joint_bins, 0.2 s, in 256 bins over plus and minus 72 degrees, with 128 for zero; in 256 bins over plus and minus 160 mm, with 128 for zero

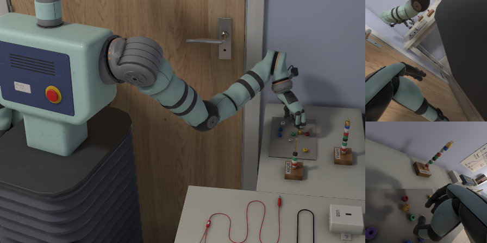R joints 33 20 34 77 21 -145 144, 409 -555 43, 0 0 -100, -62 -78 0, 11, tips 14 23 91, 15 57 92, 5 37 62. L joints -8 -2 -24 144 66 -130 11, 249 60 81, 0 0 -100, -42 91 0, 81, tips 13 10 103, 18 -89 104, 3 -90 105. Torso joints 254. Base. Camera -1062 -901 1102, 74 36 -57, 42 -91 -4

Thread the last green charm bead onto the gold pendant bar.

128 128 128 128 128 128 128 36 128 128 128 128 128 128 128 128 128 128 128 128 128 128 128 128 255 128 128 128 128 128 128 128 128 128 128 128 128 128
